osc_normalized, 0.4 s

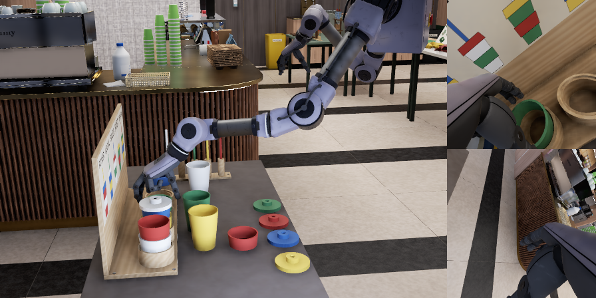R 421 -300 335, -12 -29 -95, 99 -8 -10, 96, tips 15 -12 123, 26 105 124, 5 106 125, -16 106 122, -40 102 103. L 563 541 93, 0 0 -100, -87 -50 0, 93, tips 15 7 124, 25 -101 125, 5 -101 125, -11 -40 66, -27 -37 59. Base. Camera -201 1726 670, 40 -86 -30, -91 -42 -2

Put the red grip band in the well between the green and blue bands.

[0.000, 0.000, 0.000, 0.000, 0.000, 0.000, -1.00, 0.000, 0.000, 0.000, 0.000, 0.000, 0.000, 0.000, 0.000, 0.000, 0.000, 0.000, 0.000, 0.000, 0.000, 0.000, -0.347, -0.034, 0.335, 0.006, 0.009, 0.230, -0.94, 0.000, 0.000, 0.000, 0.000, 0.000, 0.000, 0.000, 0.000, 0.000, 0.000, 0.000, 0.000, 0.000, 0.000, 0.000, 0.000, 0.000, 0.000]
